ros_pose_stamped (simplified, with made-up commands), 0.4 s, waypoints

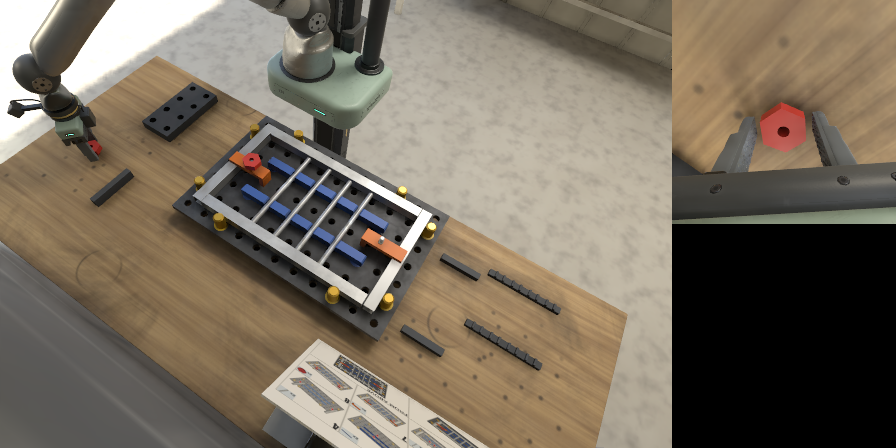R 606 -264 22, 0 0 -100, -60 -80 0, 52. Base. Camera 829 557 807, -44 -22 -87, -55 83 7
pose: {position: {x: 0.6059, y: -0.2637, z: 0.0215}, orientation: {x: -0.949, y: 0.316, z: 0.000, w: 0.001}}
gripper: {position: 0.0519}
base: {forward: 0.0000, left: 0.0000, turn_left: 0.000}

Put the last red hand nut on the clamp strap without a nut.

pose: {position: {x: 0.6058, y: -0.2636, z: 0.0217}, orientation: {x: -0.948, y: 0.317, z: 0.000, w: 0.001}}
gripper: {position: 0.0128}
base: {forward: -0.0001, left: 0.0001, turn_left: 0.000}
